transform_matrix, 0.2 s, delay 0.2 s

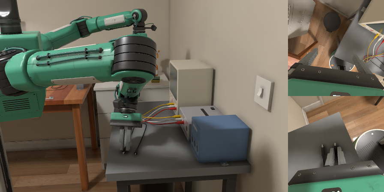R 391 -288 17, -24 -45 -86, -89 46 0, 10. L 639 254 252, 0 0 -100, 0 -100 0, 110. Base. Camera 190 -1093 470, 31 90 -30, 94 -33 -2
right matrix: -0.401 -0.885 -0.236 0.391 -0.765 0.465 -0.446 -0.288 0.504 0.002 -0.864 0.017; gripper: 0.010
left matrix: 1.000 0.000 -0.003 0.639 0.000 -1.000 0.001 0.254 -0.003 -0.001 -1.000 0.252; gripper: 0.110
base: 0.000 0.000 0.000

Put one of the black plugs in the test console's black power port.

right matrix: -0.272 -0.949 -0.157 0.403 -0.823 0.314 -0.474 -0.287 0.499 0.000 -0.867 0.051; gripper: 0.000
left matrix: 1.000 0.001 -0.002 0.638 0.001 -1.000 0.000 0.254 -0.002 0.000 -1.000 0.252
